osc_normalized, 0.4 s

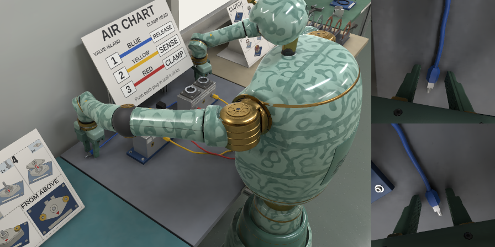R 559 -276 14, -2 -7 -100, 95 -30 0, 40. L 620 320 14, 0 8 -100, -100 2 0, 40. Base. Camera -283 912 1043, 46 -59 -66, -79 -61 0

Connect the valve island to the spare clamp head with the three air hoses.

[0.003, -0.001, 0.001, 0.000, 0.002, -0.004, 0.88, 0.000, -0.002, -0.001, 0.013, 0.003, -0.001, 0.89, 0.000, 0.000, 0.000]
